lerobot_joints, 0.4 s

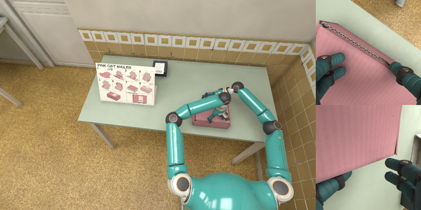R joints 117 40 -64 54 116 -71 -52, 672 34 85, 2 66 -75, 2 75 66, 50, tips 0 -34 145, 12 33 147, -12 33 147. L joints 129 40 -69 83 103 -99 9, 519 -12 106, -5 -5 -100, -44 90 -2, 67, tips 0 42 146, 12 -43 146, -12 -42 147. Torso joints 313. Base. Camera -15 303 1174, 51 6 -86, 6 -100 -3
{"right_j1.pos": 117.3, "right_j2.pos": 40.1, "right_j3.pos": -64.2, "right_j4.pos": 53.9, "right_j5.pos": 116.1, "right_j6.pos": -71.3, "right_j7.pos": -52.0, "right_grip.pos": 39, "right_thumb_x.pos": 0.0, "right_thumb_y.pos": -33.8, "right_thumb_z.pos": 145.3, "right_index_x.pos": 11.5, "right_index_y.pos": 32.9, "right_index_z.pos": 146.8, "right_middle_x.pos": -11.5, "right_middle_y.pos": 32.8, "right_middle_z.pos": 146.8, "left_j1.pos": 128.6, "left_j2.pos": 40.1, "left_j3.pos": -69.1, "left_j4.pos": 82.8, "left_j5.pos": 103.0, "left_j6.pos": -98.6, "left_j7.pos": 9.4, "left_grip.pos": 53, "left_thumb_x.pos": 0.0, "left_thumb_y.pos": 41.6, "left_thumb_z.pos": 145.6, "left_index_x.pos": 11.5, "left_index_y.pos": -42.9, "left_index_z.pos": 146.4, "left_middle_x.pos": -11.5, "left_middle_y.pos": -42.3, "left_middle_z.pos": 146.6, "t1.pos": 313.1, "forward.pos": 0.0, "left.pos": 0.0, "turn_left.pos": 0.0}

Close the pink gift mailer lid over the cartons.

{"right_j1.pos": 117.3, "right_j2.pos": 39.9, "right_j3.pos": -64.2, "right_j4.pos": 53.5, "right_j5.pos": 116.1, "right_j6.pos": -71.5, "right_j7.pos": -52.2, "right_grip.pos": 39, "right_thumb_x.pos": 0.0, "right_thumb_y.pos": -33.9, "right_thumb_z.pos": 145.2, "right_index_x.pos": 11.5, "right_index_y.pos": 32.8, "right_index_z.pos": 146.8, "right_middle_x.pos": -11.5, "right_middle_y.pos": 33.4, "right_middle_z.pos": 146.7, "left_j1.pos": 131.8, "left_j2.pos": 34.9, "left_j3.pos": -75.5, "left_j4.pos": 77.5, "left_j5.pos": 104.9, "left_j6.pos": -102.5, "left_j7.pos": 9.9, "left_grip.pos": 55, "left_thumb_x.pos": 0.0, "left_thumb_y.pos": 44.2, "left_thumb_z.pos": 145.4, "left_index_x.pos": 11.5, "left_index_y.pos": -42.6, "left_index_z.pos": 146.5, "left_middle_x.pos": -11.5, "left_middle_y.pos": -42.8, "left_middle_z.pos": 146.8, "t1.pos": 312.9, "forward.pos": 0.0, "left.pos": 0.0, "turn_left.pos": 0.0}
